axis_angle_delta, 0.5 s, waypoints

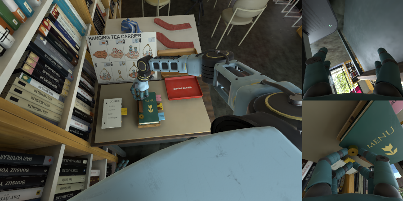R 499 -143 880, -11 33 -94, -95 -31 0, 20, tips 19 -17 131, 19 19 131, -19 6 127, -19 -6 127. L 184 86 649, 24 -71 -66, 88 -12 46, 112, tips 19 66 131, 19 -66 131, -19 -66 131, -19 66 131. Base. Head -27 60. Camera 112 -31 1529, 44 -23 -87, -46 -89 0

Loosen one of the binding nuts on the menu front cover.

right position: 1.1 -0.2 1.0; rotation: -0.01 0.00 -1.00 43.2; gripper: 3.4; thumb: 0.0 -0.7 0.0; index: 0.0 0.6 0.0; middle: 0.0 1.4 0.3; ring: 0.0 -1.3 0.3
left rotation: 0.00 -1.00 -0.06 0.1
base: 0.0 0.0 0.0
head: 0.0 -0.1
